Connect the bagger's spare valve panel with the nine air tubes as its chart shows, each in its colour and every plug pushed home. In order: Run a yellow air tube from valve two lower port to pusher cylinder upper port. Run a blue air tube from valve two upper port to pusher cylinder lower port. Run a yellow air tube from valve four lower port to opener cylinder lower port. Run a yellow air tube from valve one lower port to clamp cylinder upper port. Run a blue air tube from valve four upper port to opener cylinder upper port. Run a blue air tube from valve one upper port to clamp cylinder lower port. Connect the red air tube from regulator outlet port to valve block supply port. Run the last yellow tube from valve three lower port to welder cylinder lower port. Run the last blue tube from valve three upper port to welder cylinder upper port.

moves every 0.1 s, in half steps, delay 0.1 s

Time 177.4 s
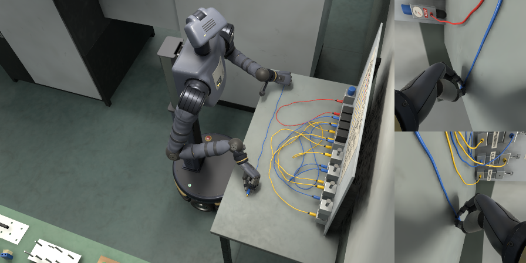C555 R514918450474571434593501464002t515535624i516560625m507544564r490543558l479541552e428900501 L580918617528571565408500539002t515465624i516440626m507456565r490458557l479459552e501895661

R505442493498488499500 L500440483500512500500
R509432491500476500500 L498432469500522500500e534492504
R513432489500470500500 L497432456501530498500
R515436486500466500500 L500438448501534498500i501508498r500500501l500500501
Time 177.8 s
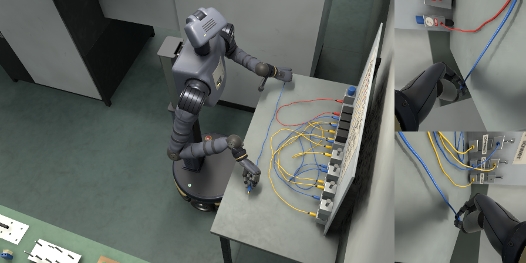C555 R516905448483570431597500476001t515535624i516559625m507544565r490543558l479541552e427898492 L580905612536570561414500551002t515465624i516440626m507456565r490458557l479459552e507894662

R519442484500464500500t501507498i500494498 L506448440500536500500
R524448480500464500500t501509497i500492498m500501499r500500499 L510458431500536500500
R525450479501466498500t501510497i501491497 L511466427500536500500t501492498i501509497
R524450480501466498500t502511497i502489497m500501498r499500498l500501499 L506468426500536500500r500500499l500500499
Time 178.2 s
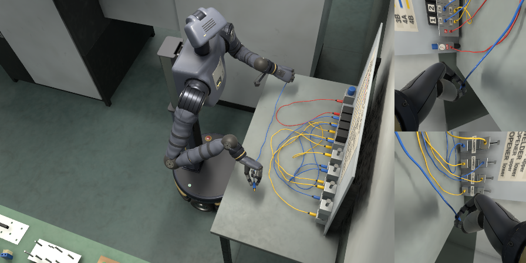C555 R521892445502570429600500503001t515536624i516560625m507545565r490543558l479541552e425890475 L582894597552570550431500572002t515465624i515440626m507456565r490458558l478459553e518894657

R526452481500464500500t501512496i502487496 L502470425498536499500t502491497i502510496
R527454480500464500500t501513496 L500474424498536499500t502489496i502510496m500500499r500499498
R529458477500466500500i502487495 L504478422500536500500t502487496i502512496l500500499
R533460474500466500500 L509480418500536500500t502486496i502513496
